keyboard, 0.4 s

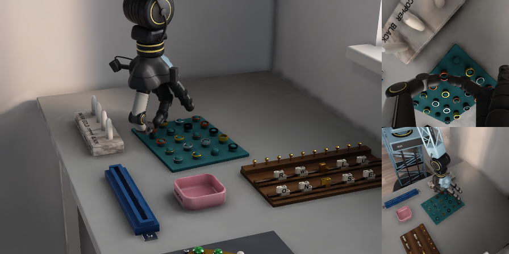R -83 576 1333, 2 100 3, 45 -4 89, 13, tips 0 -22 158, 30 121 160, 0 15 160, -30 121 160. Base. Camera 1390, 0 40 92, 100 0 0

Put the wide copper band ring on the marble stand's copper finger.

> a53 r39 w2 x13 index 0 -2 1 ring 0 -2 1
